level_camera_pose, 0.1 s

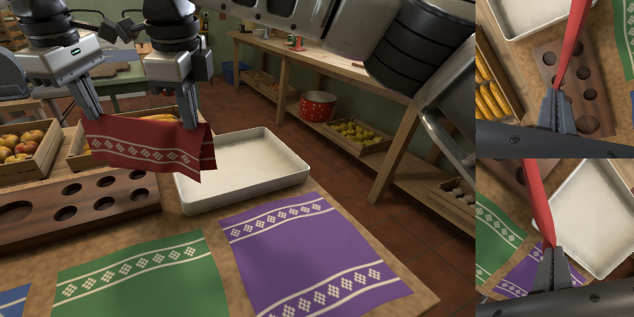R -81 172 362, 2 99 14, 20 -14 97, 2. L -268 173 399, 3 99 13, -20 13 -97, 2. Base. Head -12 35. Camera 1163, 0 57 82, 100 0 0
R480543340502599514520486597002 L433543350503599513480513403002 B500500500 E500500

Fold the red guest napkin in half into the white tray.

R484543347503598522512478597003 L437543353503598521487521403003 E501500
